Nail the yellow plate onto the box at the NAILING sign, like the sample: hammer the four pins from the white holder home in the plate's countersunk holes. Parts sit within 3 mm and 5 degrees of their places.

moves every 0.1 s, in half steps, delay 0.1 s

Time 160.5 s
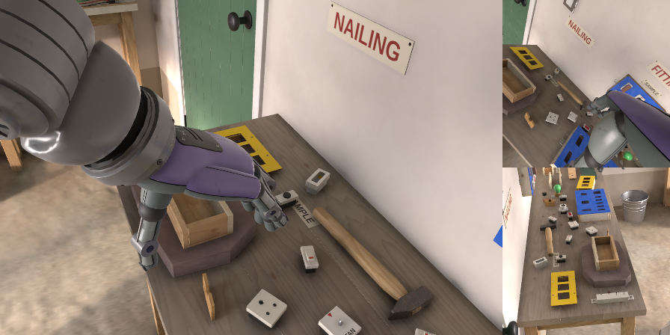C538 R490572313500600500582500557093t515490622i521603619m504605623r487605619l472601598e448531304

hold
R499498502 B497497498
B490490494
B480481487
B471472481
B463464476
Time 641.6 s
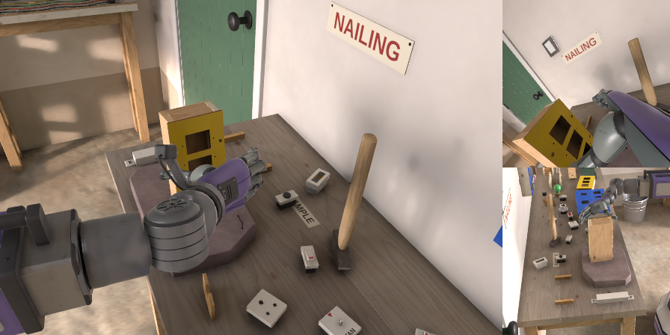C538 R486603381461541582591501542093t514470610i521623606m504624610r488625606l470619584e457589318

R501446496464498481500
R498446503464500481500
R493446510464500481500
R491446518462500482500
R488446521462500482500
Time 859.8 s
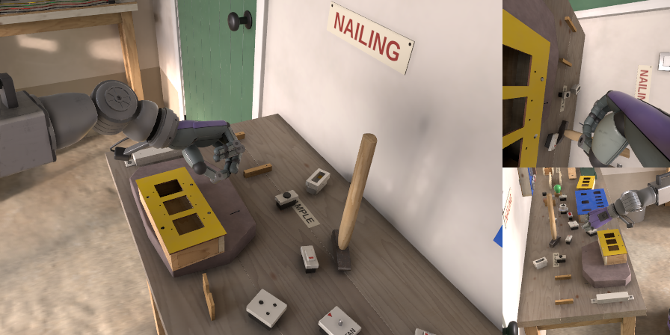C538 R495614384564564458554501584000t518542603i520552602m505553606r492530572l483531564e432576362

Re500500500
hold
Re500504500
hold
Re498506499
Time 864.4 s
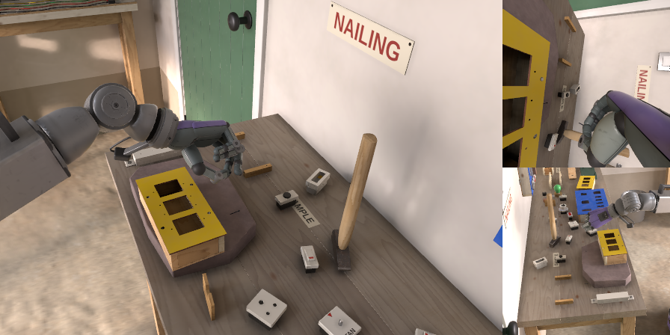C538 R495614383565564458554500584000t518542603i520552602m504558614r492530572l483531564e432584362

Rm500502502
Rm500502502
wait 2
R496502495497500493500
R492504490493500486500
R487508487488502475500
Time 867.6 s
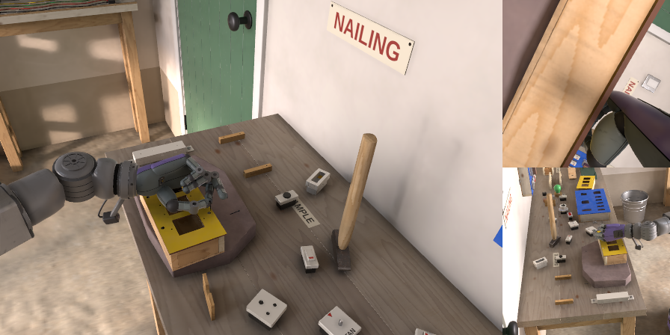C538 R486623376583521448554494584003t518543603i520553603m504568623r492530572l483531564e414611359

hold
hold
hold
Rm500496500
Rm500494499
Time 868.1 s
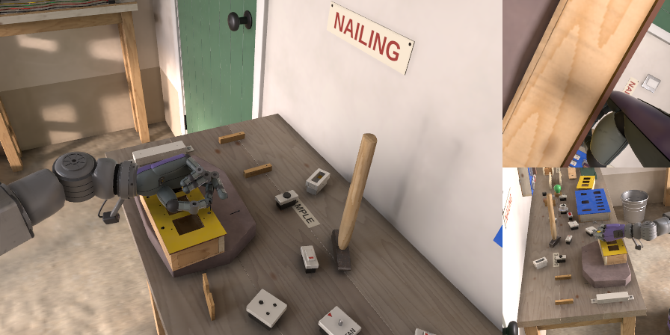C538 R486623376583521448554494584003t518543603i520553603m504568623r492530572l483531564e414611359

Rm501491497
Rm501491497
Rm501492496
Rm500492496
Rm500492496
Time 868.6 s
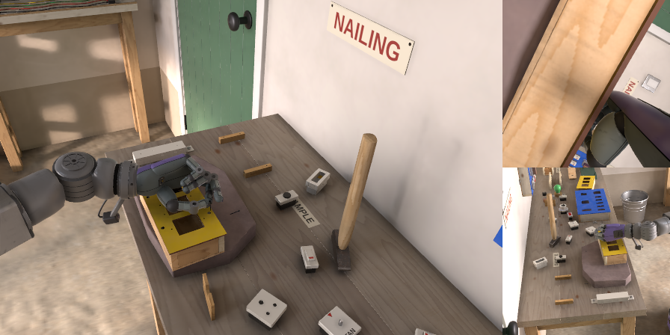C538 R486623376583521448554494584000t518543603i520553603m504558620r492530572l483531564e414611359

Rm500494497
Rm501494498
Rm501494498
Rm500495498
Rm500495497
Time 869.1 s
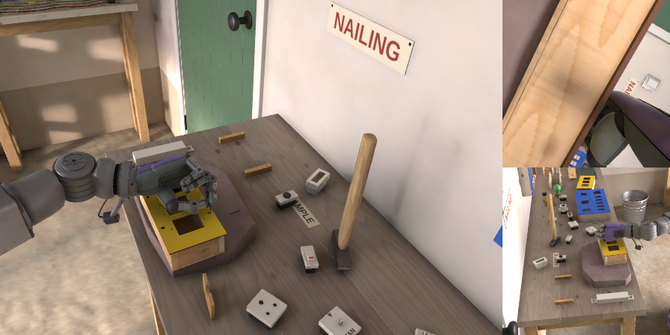C538 R486623376583521448554494584000t518543603i520553603m505547615r492530572l483531564e414611359

hold
Rl501498500
Rm500499500
hold
Rl501499502
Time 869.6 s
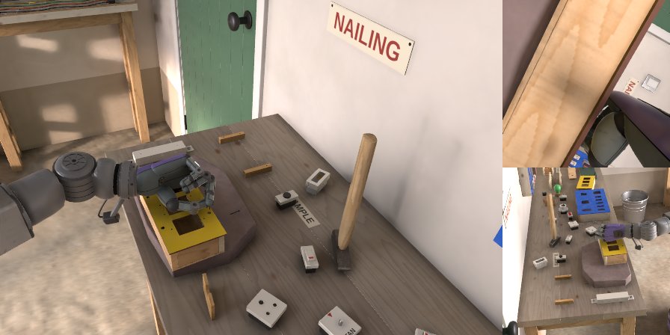C538 R486623376583521448554494584000t518543603i520552603m505543612r492530572l483530564e414611359

hold
hold
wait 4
R499496497
R498494496
hold
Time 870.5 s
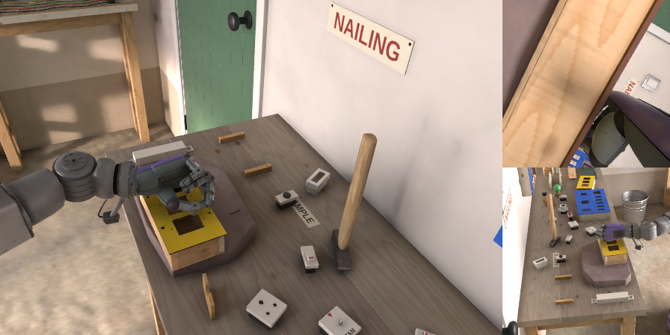C538 R486623376583521448554494584000t518542603i520552603m505542613r492530572l483528565e414611359

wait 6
Rm500499498
hold
hold
hold
hold
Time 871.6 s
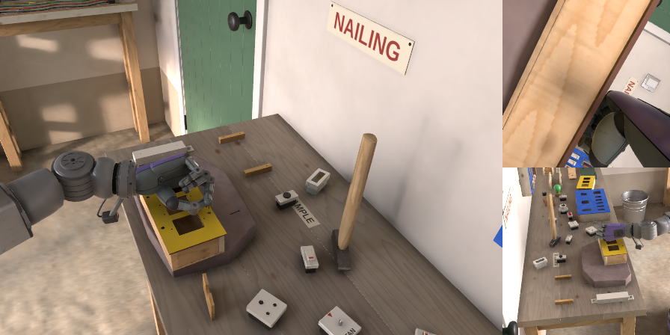C538 R486623376583521448554494584000t518542603i520552603m505541611r492530572l483528565e414611359

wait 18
R499522497
R499544497
R499540497
hold
R503502499m500505505
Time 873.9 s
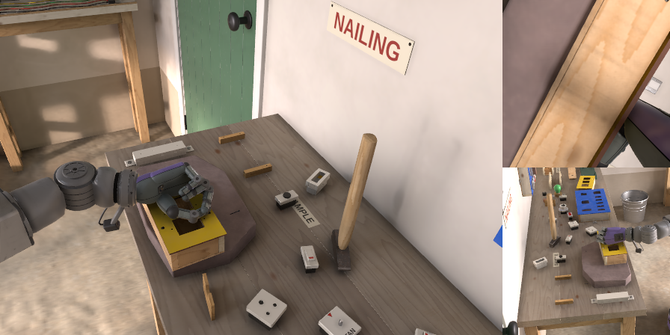C538 R486628376583520448554494584000t518542603i520553603m505537607r492530572l483528565e413615359

R503488499m500505505
R503486499m500502502
hold
hold
Rm500499499
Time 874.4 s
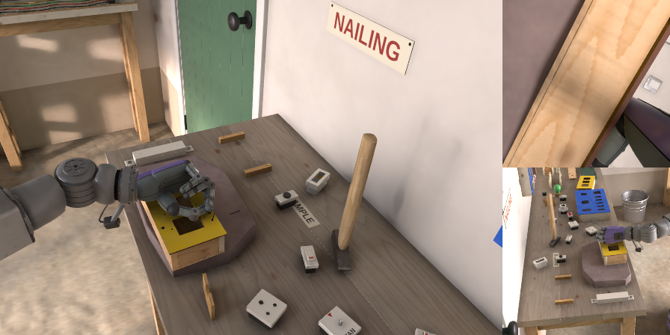C538 R486626376583521448554494584000t518542603i520552603m505542612r492530572l483528565e414613359

hold
hold
hold
hold
hold
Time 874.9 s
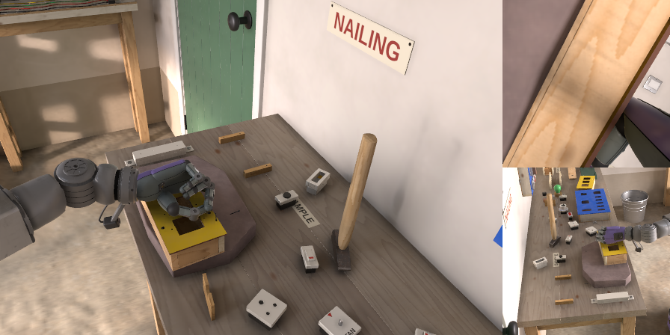C538 R486626376583521448554494584000t518542603i520552603m505542612r492530572l483528565e414613359

hold
hold
hold
hold
hold
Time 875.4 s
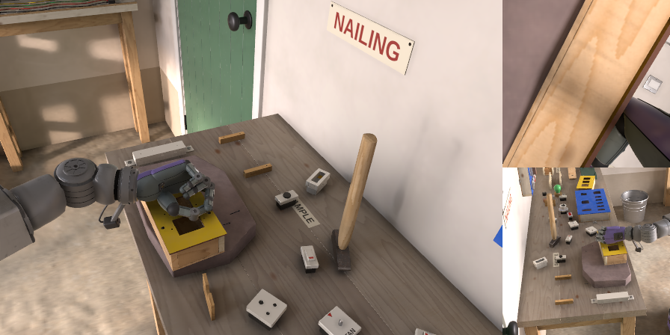C538 R486626376583521448554494584000t518542603i520552603m505542612r492530572l483528565e414613359

hold
hold
hold
hold
hold
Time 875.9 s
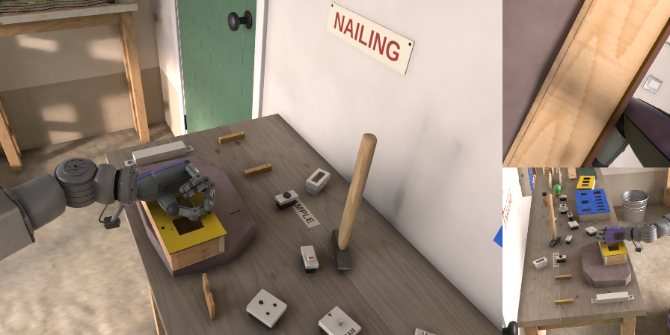C538 R486626376583521448554494584000t518542603i520552603m505542612r492530572l483528565e414613359

hold
hold
hold
hold
hold
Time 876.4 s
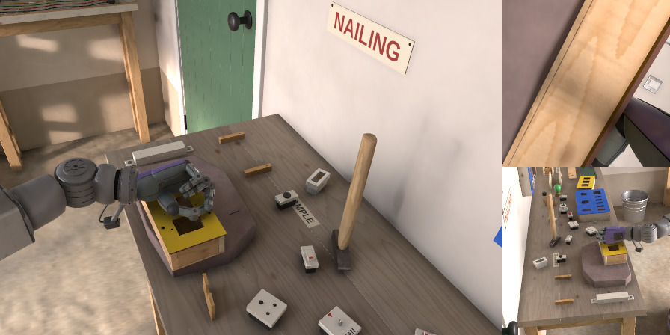C538 R486626376583521448554494584000t518542603i520552603m505542612r492530572l483528565e414613359

hold
R499486497
R499470497
R499450497
R499438497
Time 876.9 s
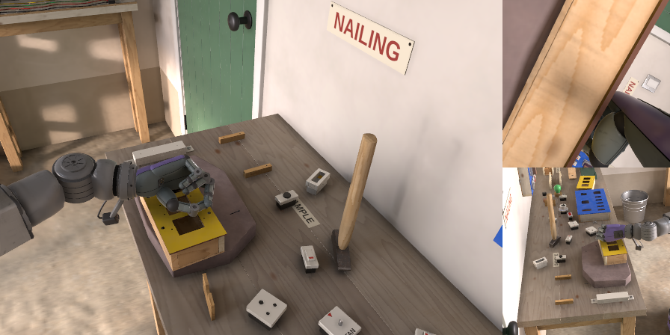C538 R486623376583521448554494584000t518542603i520552603m505542612r492530572l483528565e414611359

R499442497
R501458498
R501476498
hold
hold
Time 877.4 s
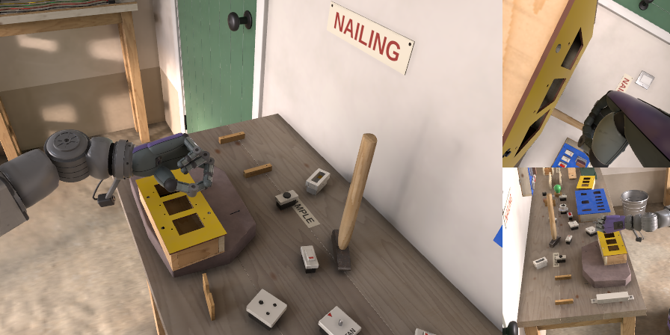C538 R486612376583521448554494584000t518542603i520552603m505542612r492530572l483528565e414602359

hold
hold
hold
R501500496
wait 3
R503496502503498507500
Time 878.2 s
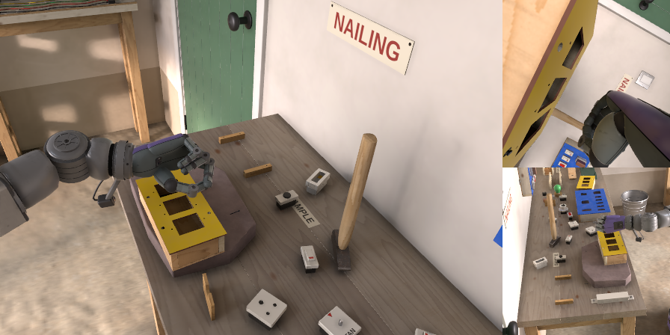C538 R486613376583521448554494584000t518542603i520552603m505542612r492530572l483528565e414602359

R508492505506494516500
R514488507510492525500
R519484508514490530500
R519484510514488533500
R519482510515488536500
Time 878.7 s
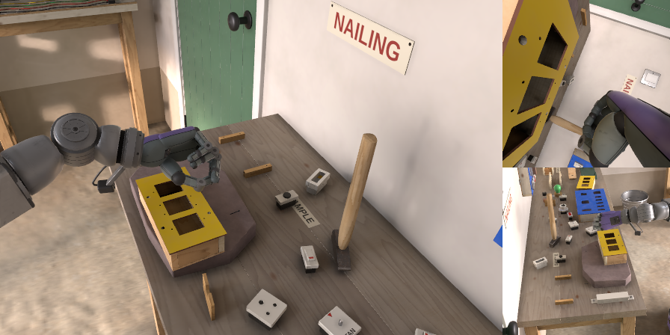C538 R489611378581539455550497587000t518542603i520552603m505542612r492530572l483528565e418595358

R518484512515488536500
R521484512516488534500
R523484513516488534500
R521484512515488536500
R521486512513486535500
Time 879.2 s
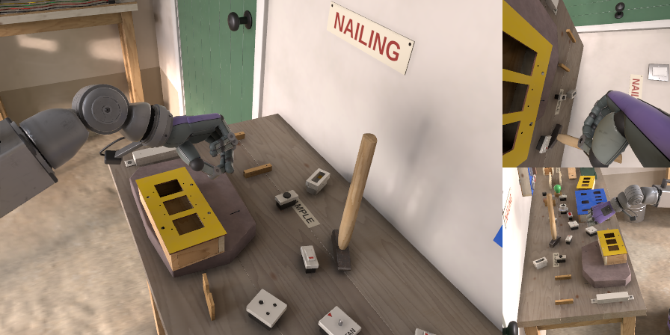C538 R494609382569566469541500591000t518542603i520552603m505542612r492530572l483528565e431581355

R519488510513484535500
R518492509511482534500
R515494510507480533500
R514496507505478532500
R513498506504474531500
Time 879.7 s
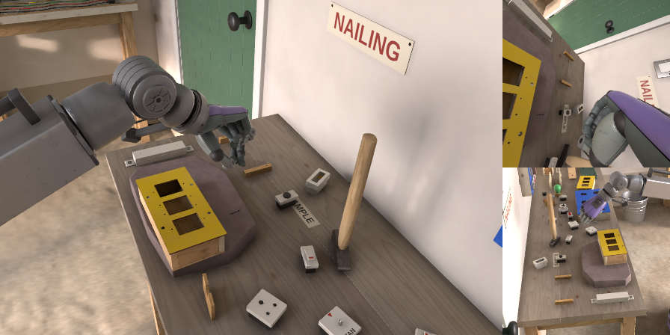C538 R498608386550585484526503596000t518542603i520552603m505541612r492530572l483528565e447571352

R511502505503474528500
R511502505503474528500
R510504507502474530500
R512502508500472529500
R512502508500472529500
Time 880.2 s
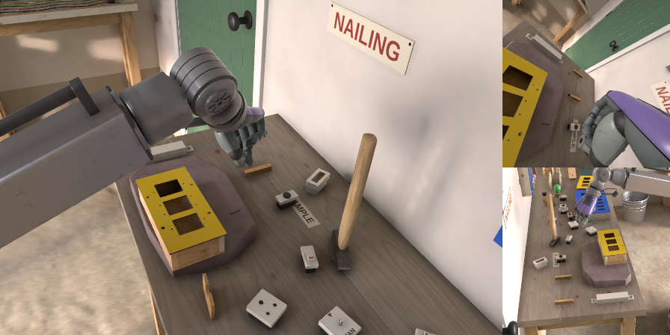C538 R500609388529595495503505600000t518542603i520552603m505541612r492530572l483528565e465566350

R511502505501474527500
R509502504501478524500
R503500502500488514500
R501498498501496506500
hold
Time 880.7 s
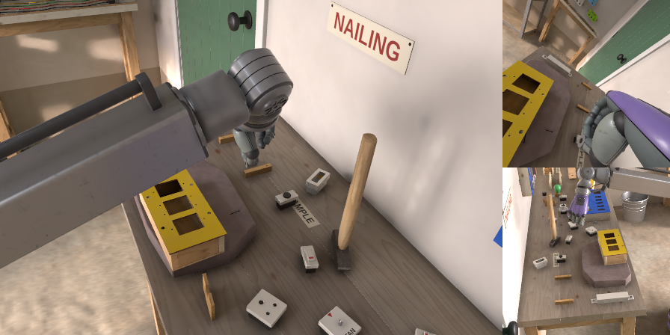C538 R502610390512599499485503599000t518542603i520552603m505541612r492530572l483528565e482566352

R499498497
hold
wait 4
Re499498502
Re500498500
R499500497e500500500
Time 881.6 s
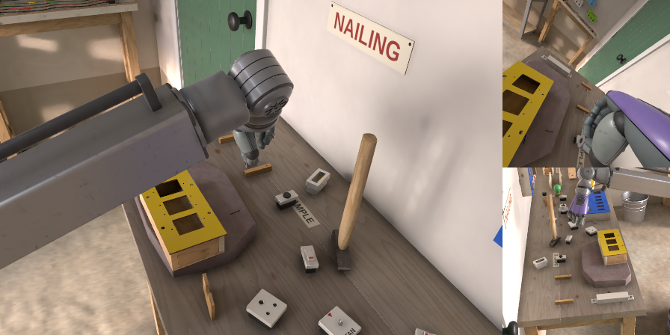C538 R502610390512599499485503599000t518542603i520552603m505541612r492530572l483528565e482566352

Re500500500
Re498496499
Re500496500
Re497496501
Re498494499
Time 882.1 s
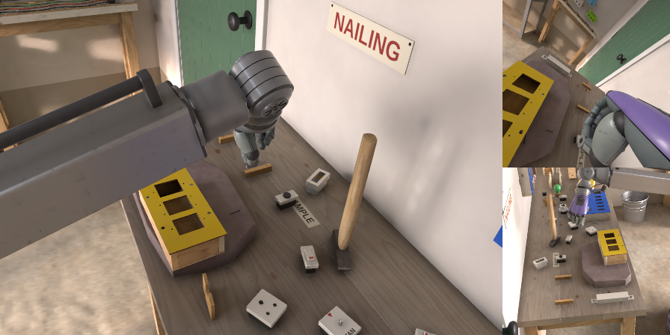C538 R502610390512599499485503599000t518542603i520552603m505541612r492530572l483528565e482565352

Re500496500
Re500494500
Re498492499
Re498494499
Re498494499
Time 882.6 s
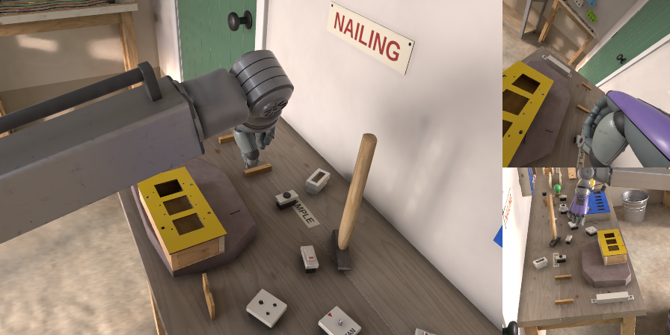C538 R502610390512599499485503599000t518542603i520552603m505541612r492530572l483528565e482564352

Re498492499
Re500494500
Re500492500
Re500494500
Re500494500
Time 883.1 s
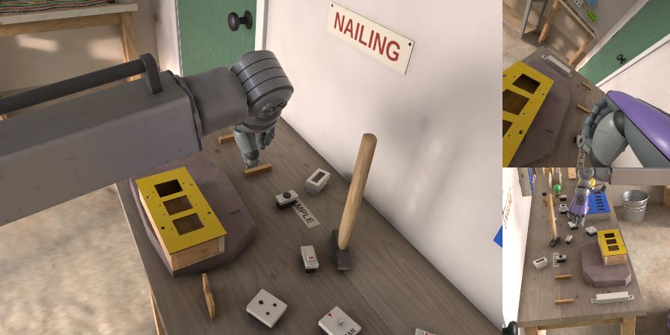C538 R502610390512599499485503599000t518542603i520552603m505541612r492530572l483528565e482562352

R497496498e500494500
Re497494501
Re502496501
Re500496500
R499496497e503496499
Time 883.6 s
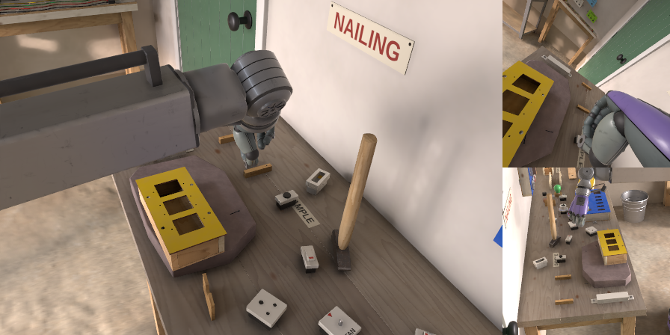C538 R502610390512599499485503599000t518542603i520552603m505541612r492530572l483528565e481561351

Re502494501
hold
Re502498501
hold
hold
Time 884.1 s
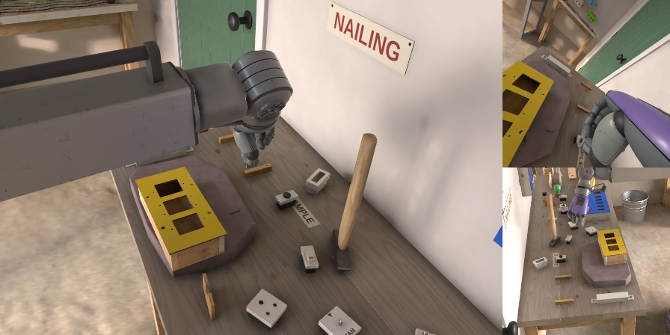C538 R502610390512599499485503599000t518542603i520552603m505541612r492530572l483528565e481560351

Re500498500
hold
hold
hold
hold
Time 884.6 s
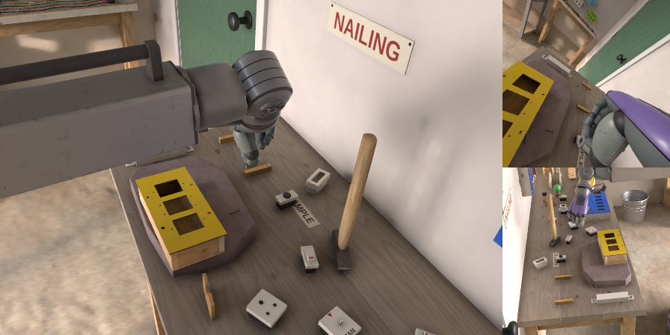C538 R502610390512599499485503599000t518542603i520552603m505541612r492530572l483528565e481560351

R497506498501496503500t500499501i500503500m500496490r500501504l500503504
R493522500499490504500t500496501i499506501m501495475
R490546501499482509500t500494502i499507501
R486566503498476513500r500501502
R484580502497472515500t500497500l500501502
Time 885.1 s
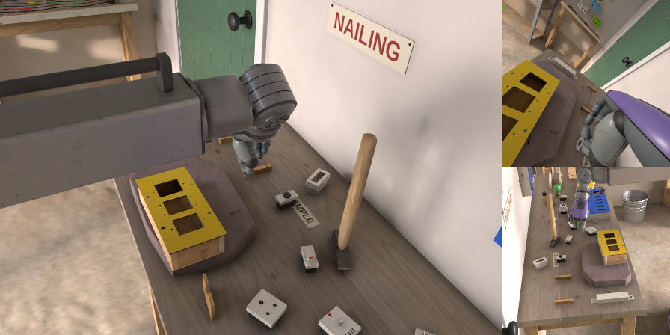C538 R500617390508600499476503597000t518537604i519558604m506536589r492531576l482531568e483564352

R486580503495472511500
R489572502489476502500
R493564503483480496500l500501501
R496548499484484495500
R497536501487488494500
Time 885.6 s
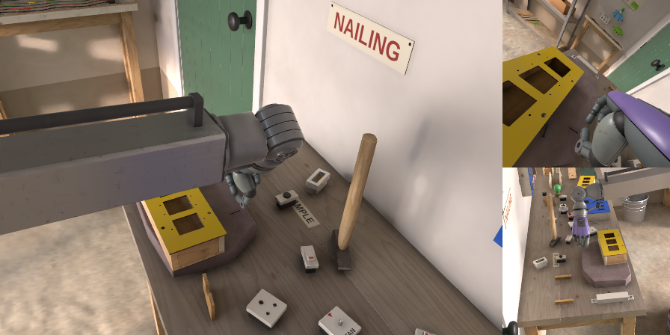C538 R498636391504600492457509590000t518536604i519560604m506536587r492532578l482532570e489579359

R498516499
hold
R499496497500500500500
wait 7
R499498497
hold
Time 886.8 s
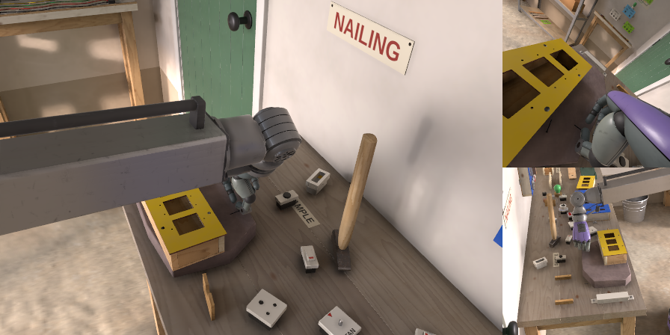C538 R498639391506599488453514587000t518536604i519560604m506537587r492532578l482532570e489582362

hold
R499502497
R499508497500498500500
R500512500
R500510500
R498506499
hold
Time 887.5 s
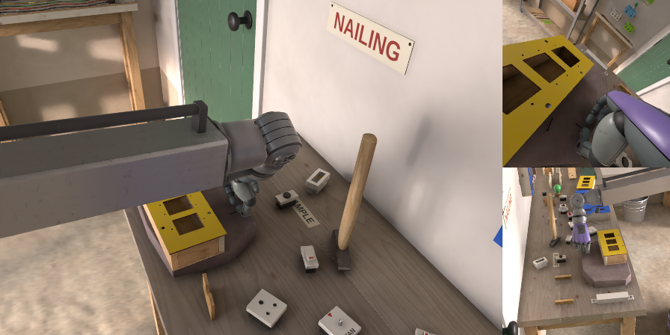C538 R498641392507599488453514587000t518536604i519560604m506537587r492532578l482532570e489585363

hold
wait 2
R499500497
R499504497
R499506497
R499504497
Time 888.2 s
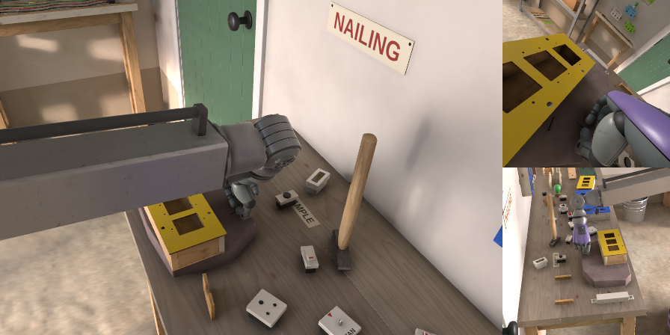C538 R498643391506599488453514587000t518536604i519560604m506537587r492532578l482532570e489585362

R498502499
hold
hold
Ri499502502
hold
hold
R499500497i499503502
hold
hold
R499502497i499503502
Ri499503503
Ri499504503
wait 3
Rt500501500i500501501
R499500497t500503499i500498500m500499499r500499499l501500500
Rt500506497i501495498m500498496r500499496l501499497
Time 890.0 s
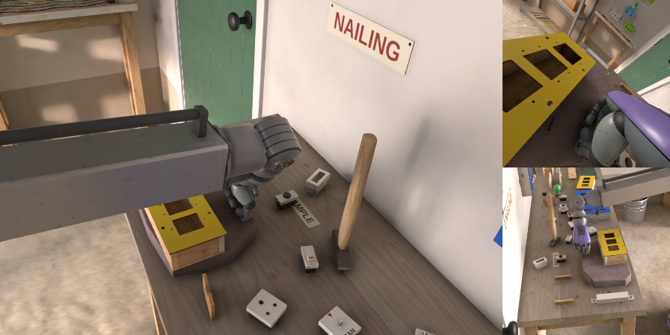C538 R498643392506599488453514587000t518536604i519559603m506536587r492532578l482532570e489586362

R499502497t501509495i502492496l502499496
R499500497t500507497m500498496r500499496
Rt499497502i499503502m500501503r499500502l500501502
R499498497m500502504
R499500497
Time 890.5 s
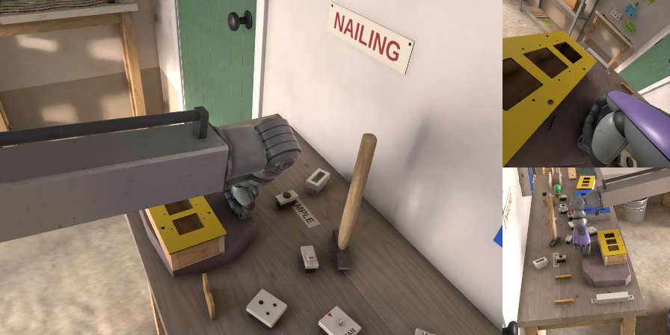C538 R498644391506599488453514587000t518542601i520554602m506534583r492531575l483531567e489587362

R499502497t500498502i499503502r500501501l500501502
Rt500499501i499504502
Ri499504503
Ri499505503
hold
Ri498505504
Ri498506504
Rt500501501i499502503
Rt500505501i500497501
Rt500505500
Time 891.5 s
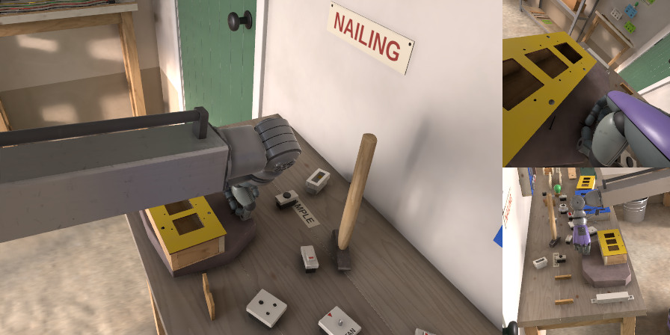C538 R498643391506599488453514587000t517539604i519556602m506536587r491532578l482532570e489587362

Ri500497500
hold
hold
hold
hold
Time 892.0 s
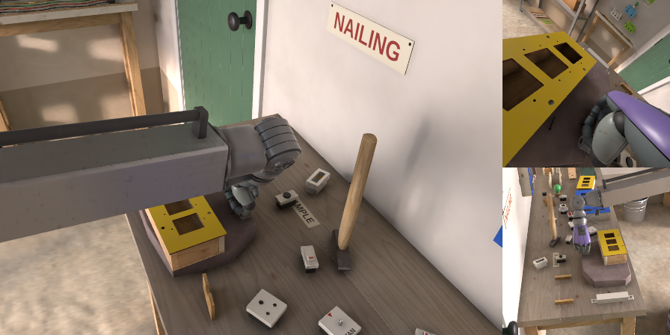C538 R498643391507599488453514587000t517542604i520554603m506536587r491532578l482532570e489587362

Rt500498500
R498502499t501501498i501497498m500499499r500499498l501500500
Rt501503497i501495497m500498496r500499496l501499497
Rt501505497i501494497m500498496l502499496
Ri501495497m500498496r500499496
R499500497t501503499i501497499m500498496r500499496l502500496
Rm500499496r500499496l501499496
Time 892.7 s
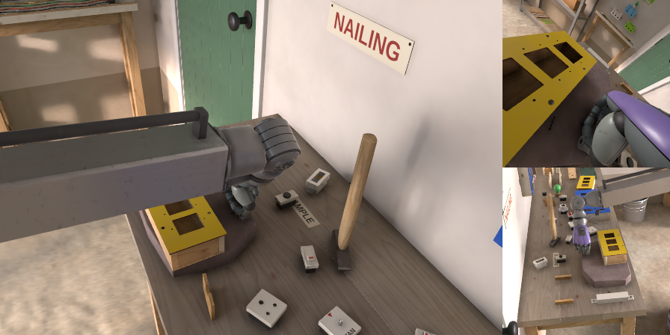C538 R498644391506599488453514587000t517541602i520551602m506534582r491531574l483531566e489587362

Ri500498499m500499496r500499496l501500497
Rt501504499i500497498m500500497r500499496l500500498
R499502497m500499496r500499496l500500498
Rr500499496l501500498
Rm501500496r500499496l501500498
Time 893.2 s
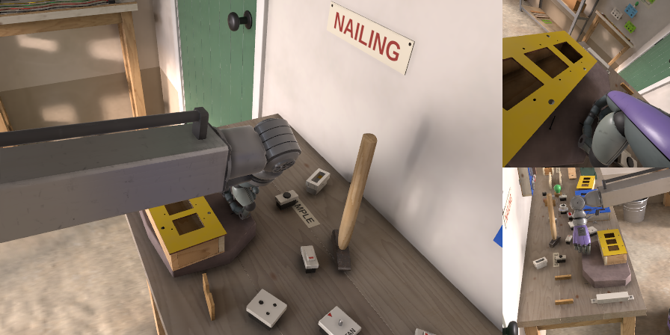C538 R498644391506599488453514587000t517542602i521551601m506533576r492529569l483531561e489587362

hold
R498500499
Rm500500498r500500497
hold
R499502497
hold
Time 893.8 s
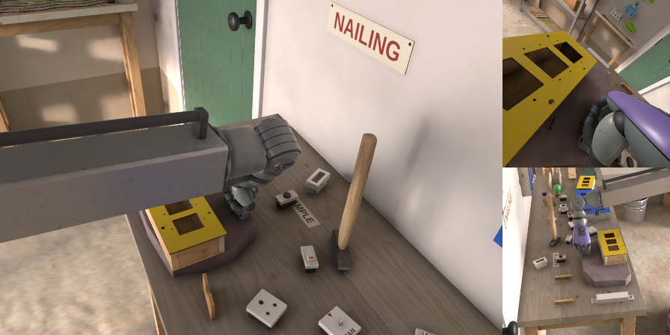C538 R498644391506599488453514587000t517542602i521551601m507533572r492528566l483531558e489587362

hold
hold
R498500499
hold
R498502499
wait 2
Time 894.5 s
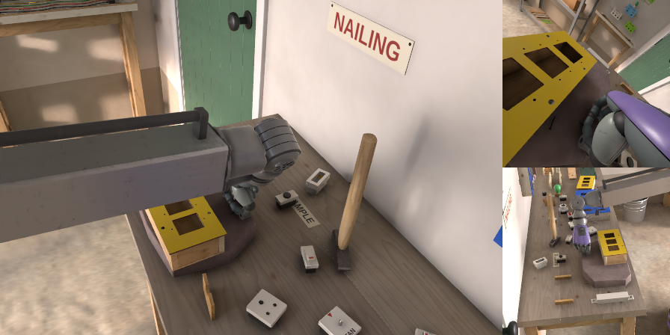C538 R498644391506599488453514587000t517542602i521551601m507533572r492528566l483531558e489587362

R499498497
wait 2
R498498499t500503499i500498498m500500502r500501499
Rm500500503r500501500l500500503
R498498499501498498500
Rm500501503r499501501l500500503
hold
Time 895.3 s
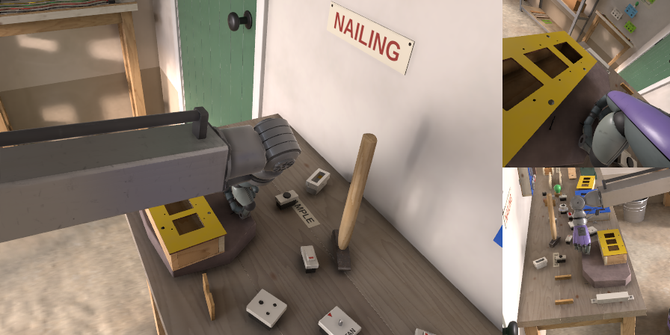C538 R498644391507599488452514587000t517543602i520551602m507533574r492529567l483531560e489587362

hold
R499494497
R499490497499502502500
R499488497
R499488497t501502499m500500501l501500502
